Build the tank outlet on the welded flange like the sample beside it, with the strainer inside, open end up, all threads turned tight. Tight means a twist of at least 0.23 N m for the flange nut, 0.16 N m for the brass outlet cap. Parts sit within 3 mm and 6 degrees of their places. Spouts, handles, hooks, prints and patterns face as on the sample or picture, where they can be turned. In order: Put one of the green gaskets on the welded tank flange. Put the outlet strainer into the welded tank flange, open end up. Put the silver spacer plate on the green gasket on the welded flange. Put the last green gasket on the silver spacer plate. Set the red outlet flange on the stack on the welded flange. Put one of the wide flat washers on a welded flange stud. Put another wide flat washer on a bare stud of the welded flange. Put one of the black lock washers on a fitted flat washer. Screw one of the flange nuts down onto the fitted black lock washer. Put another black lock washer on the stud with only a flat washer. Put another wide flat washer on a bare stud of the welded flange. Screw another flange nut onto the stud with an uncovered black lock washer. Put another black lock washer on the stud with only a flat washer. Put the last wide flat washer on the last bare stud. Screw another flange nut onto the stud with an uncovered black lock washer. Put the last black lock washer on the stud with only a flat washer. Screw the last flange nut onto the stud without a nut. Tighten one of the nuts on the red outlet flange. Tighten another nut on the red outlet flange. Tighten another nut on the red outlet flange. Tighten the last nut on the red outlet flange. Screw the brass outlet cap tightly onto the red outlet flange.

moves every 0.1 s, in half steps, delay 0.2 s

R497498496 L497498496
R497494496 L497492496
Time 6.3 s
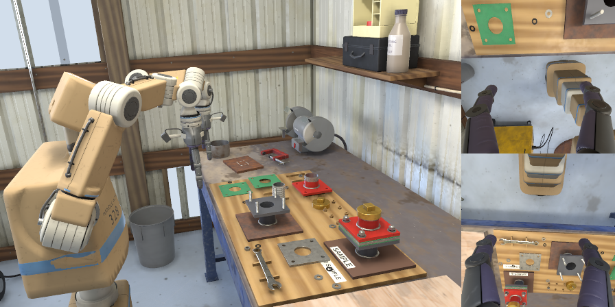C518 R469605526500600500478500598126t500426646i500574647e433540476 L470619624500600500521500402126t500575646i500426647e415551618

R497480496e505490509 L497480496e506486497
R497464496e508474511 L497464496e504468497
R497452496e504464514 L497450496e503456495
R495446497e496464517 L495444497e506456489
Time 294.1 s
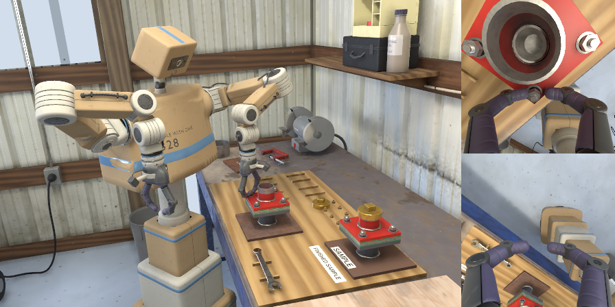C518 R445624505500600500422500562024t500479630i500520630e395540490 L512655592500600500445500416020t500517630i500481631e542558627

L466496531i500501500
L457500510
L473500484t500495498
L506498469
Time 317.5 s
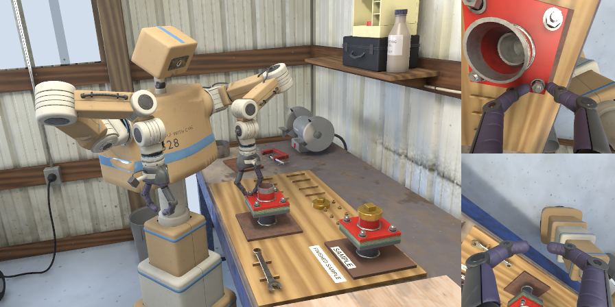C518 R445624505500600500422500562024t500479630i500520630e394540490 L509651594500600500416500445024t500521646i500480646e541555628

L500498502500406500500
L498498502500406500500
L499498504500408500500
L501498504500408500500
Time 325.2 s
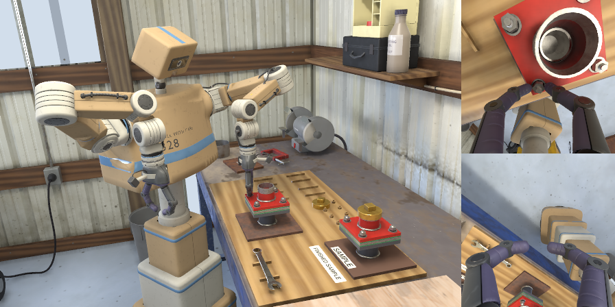C518 R445624505500600500422500562024t500479630i500520630e394540490 L510651594500600500486500401022t500519646i500481646e542556628

L500478502500496500500
L500458502500490500500
L499448504500462500500
L501446504500432500500
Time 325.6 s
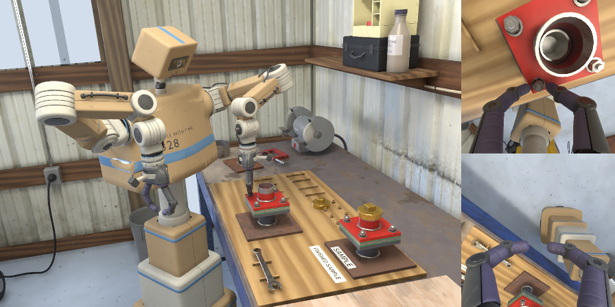C518 R445624505500600500422500562024t500479630i500520630e394540490 L510646594500600500489500401024t500521646i500480646e541553629

L509450505500416500500e495464523
L521458507500410500500e494458527
L536474511500408500500e503476532
L548490513500410500500
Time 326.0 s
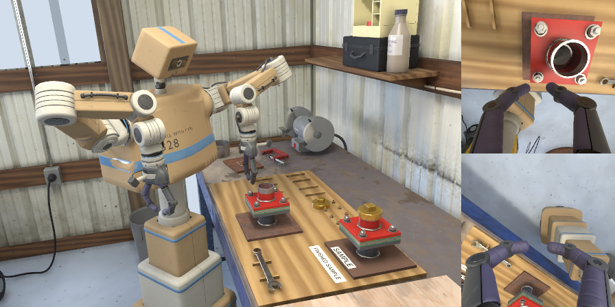C518 R445624505500600500422500562024t500479630i500520630e394540490 L512636594500600500545500411024t500521646i500480646e540545635

L557504516500408500500
L557514516500408500500
L553520514500412500500e516516524
L546524513500416498500e509506517
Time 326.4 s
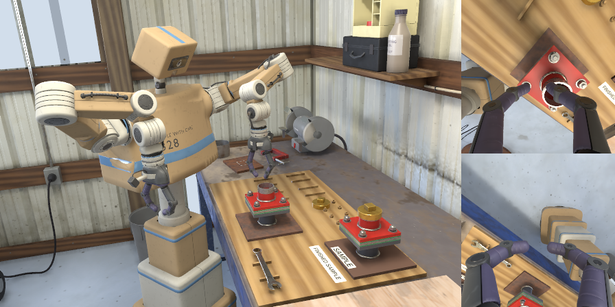C518 R445624505500600500422500562024t500479630i500520630e394540490 L523637597500600500591500459024t500521646i500480646e545547642

L536522511500426498500e508510511
L527522508500440500500e509518505
L517522506500464500500
L508522503500484498500
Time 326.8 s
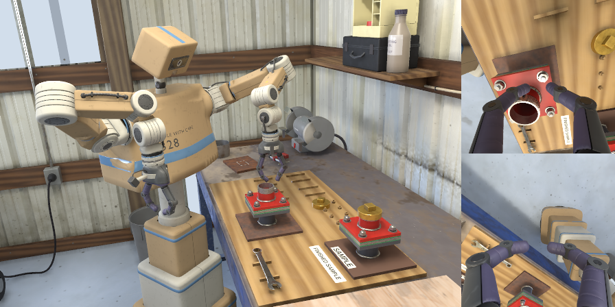C518 R445624505500600500422500562024t500479630i500520630e394540490 L532642598500600500599500512024t500521646i500480646e547550645

L503514504
L498502502
hold
hold
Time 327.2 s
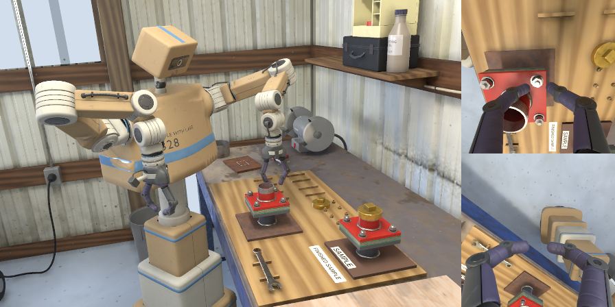C518 R445624505500600500422500562024t500479630i500520630e394540490 L533646599500600500598500519024t500521646i500480646e547552645

hold
hold
hold
L498496500
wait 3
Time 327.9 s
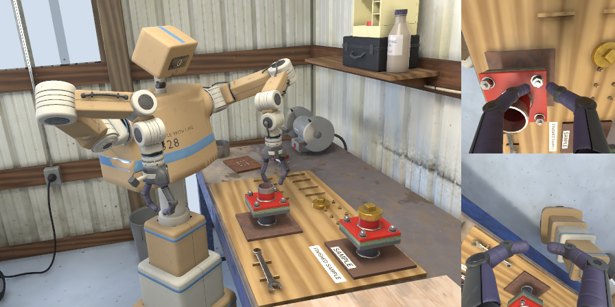C518 R445624505500600500422500562024t500479630i500520630e394540490 L533645598500600500598500519024t500521646i500480646e547552644

L499510504
L497522505498498502500
L496526503
L498518502
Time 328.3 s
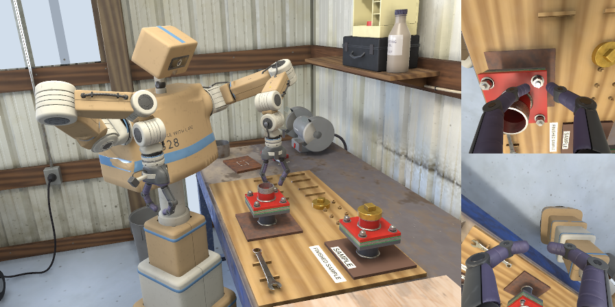C518 R445624505500600500422500562024t500479630i500520630e394540490 L533648599500600500598500520024t500521646i500480646e548554644

L498510502
hold
hold
hold
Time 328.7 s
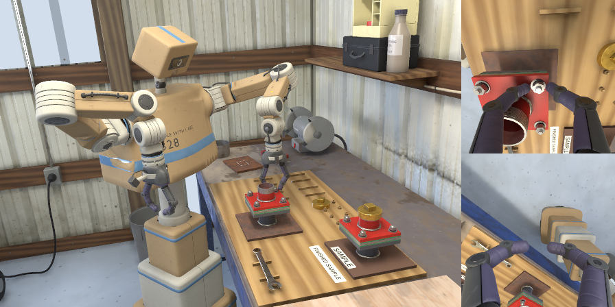C518 R445624505500600500422500562024t500479630i500520630e394540490 L533651599499600500598501520024t500521646i500480646e548556644

L500498502500500498500t500494499i500504500
hold
Li500504500
Lt500501500i500504500
Lt500501500i500504500
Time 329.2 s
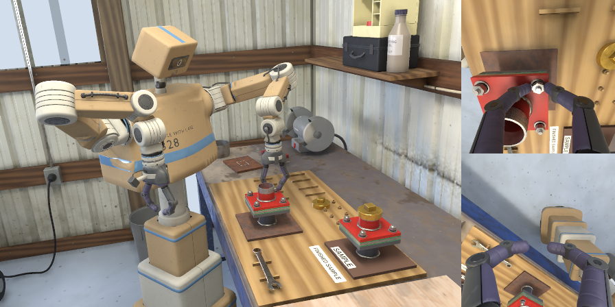C518 R445624505500600500422500562024t500479630i500520630e394540490 L533651598500600500598500520016t500516646i500483646e548556644

Li500505500
L500496502500502500500t500494498i500507497
L500496502500510500500t500485494i500520490
L500498502500518500500t500477489i500531482
L498498502500524500500t500477488i500533480
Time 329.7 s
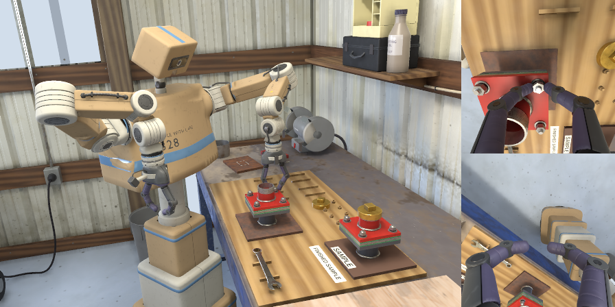C518 R445624505500600500422500562024t500479630i500520630e394540490 L533651598500600500599500517013t500515645i500486646e548556644

L498496502500526500500i500533481
L498496502500526500500t500478489
L498496502500526500500
L498496502500524498500
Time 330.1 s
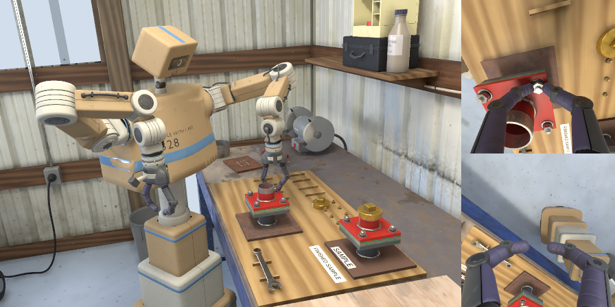C518 R445624505500600500422500562024t500479630i500520630e394540490 L533651598500600500600500499011t500514645i500487646e548555643

L498496502500524498500
L498496502500526500500
L498496502500524500500
L498496502500518500500e495490497
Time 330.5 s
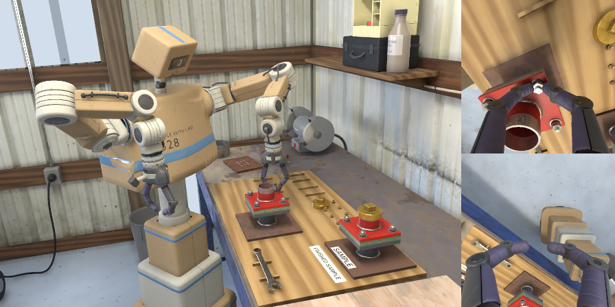C518 R445624505500600500422500562024t500479630i500520630e394540490 L533651598500600500598500480011t500514645i500487646e548555643

L498496502500512500500
L498496502500510500500
L498496502500508500500
L498496502500508500500
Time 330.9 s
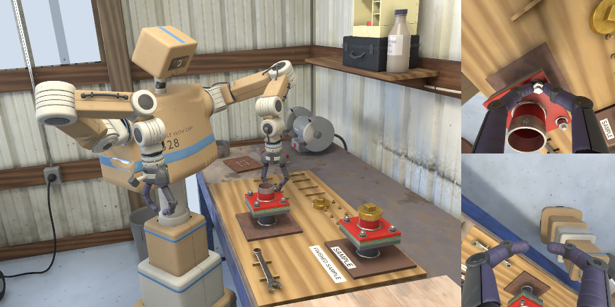C518 R445624505500600500422500562024t500479630i500520630e394540490 L533651598500600500595500470011t500514645i500487646e547554643

L498496502498508500500
L498496502498508500500
L498496502500510500500
L498496502500510500500
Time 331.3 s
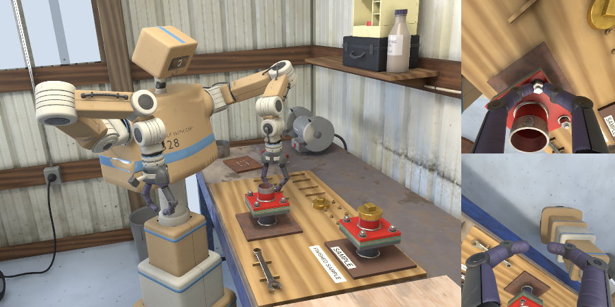C518 R445624505500600500422500562024t500479630i500520630e394540490 L533651598500600500593500465011t500514645i500487646e548554643

L498498502500500500500
hold
hold
hold
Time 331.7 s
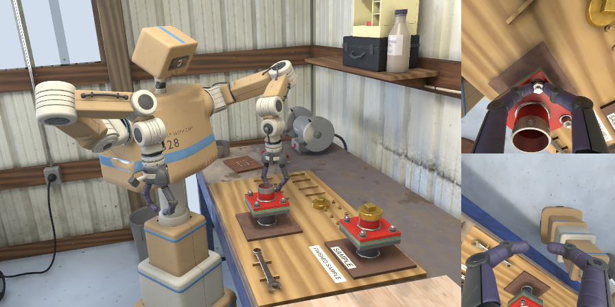C518 R445624505500600500422500562024t500479630i500520630e394540490 L533651598500600500593500463011t500514645i500487646e548554643

hold
L498498502500508500500
L498498502500518500500
L498498502500522500500
L498498502500524500500
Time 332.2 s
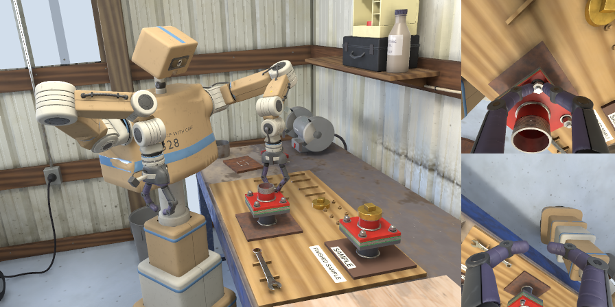C518 R445624505500600500422500562024t500479630i500520630e394540490 L533651598500600500591500458011t500514645i500487646e547554643

L498496502500524500500
L498496502500520500500
L498498502498512498500
L498498502498506498500
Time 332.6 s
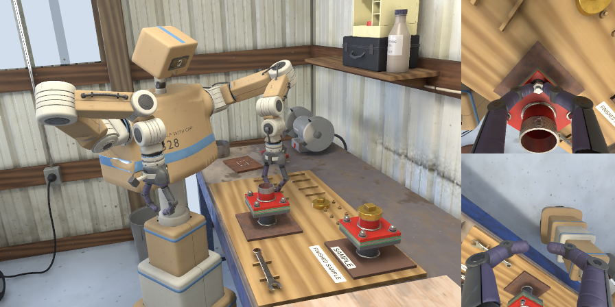C518 R445624505500600500422500562024t500479630i500520630e394540490 L533651598499600500583501444011t500514645i500487646e547553643

L498498502500502500500
hold
hold
L498496502500510500500
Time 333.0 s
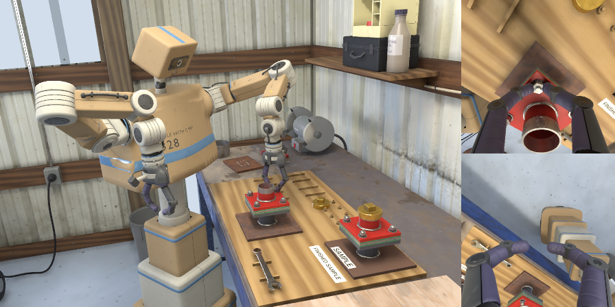C518 R445624505500600500422500562024t500479630i500520630e394540490 L533651598500600500581500442011t500514645i500487646e547553643

L498496502500520500500
L498498502500522500500
L498498502500522500500
L498496502498524500500
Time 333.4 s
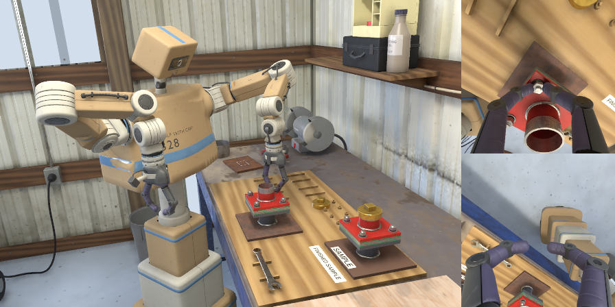C518 R445624505500600500422500562024t500479630i500520630e394540490 L533651598500600500575500434011t500514645i500487646e547553643

L498498502498522500500
L498498502500514500500
hold
hold
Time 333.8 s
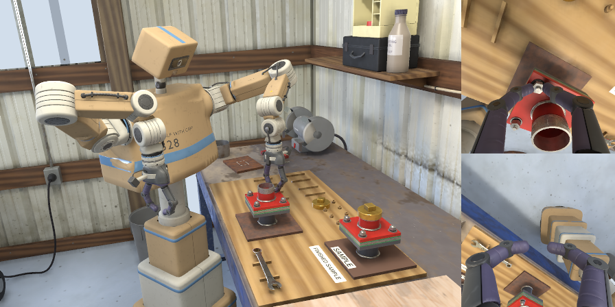C518 R445624505500600500422500562024t500479630i500520630e394540490 L533651598499600500565500424011t500514645i500487646e547553643

L498498502500508498500
L498498502500516498500
L498498502500520500500
L498498502500520500500
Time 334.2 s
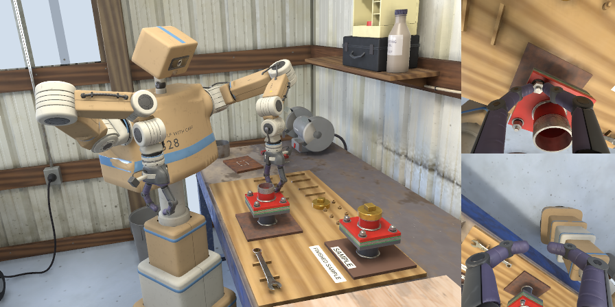C518 R445624505500600500422500562024t500479630i500520630e394540490 L533651598500600500561500421011t500514645i500487646e547553643

L498496502500520500500e495492495
L498496502500518500500
L498498502498512500500
hold
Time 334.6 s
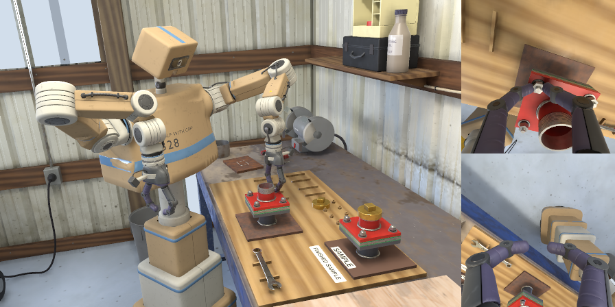C518 R445624505500600500422500562024t500479630i500520630e394540490 L533651598500600500550500413011t500514645i500487646e546552642

hold
L498498502500510500500
L498498502500520500500
L498498502500524500500
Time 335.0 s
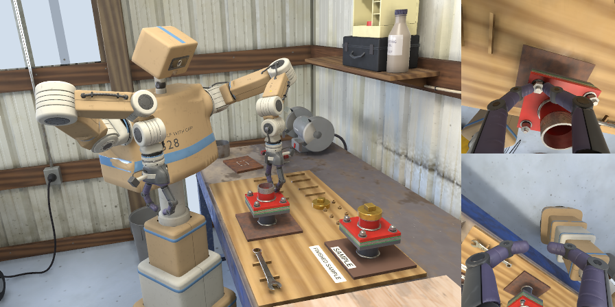C518 R445624505500600500422500562024t500479630i500520630e394540490 L533651598499600500546500411011t500514645i500486646e547552643

L498496502500522500500
hold
hold
hold
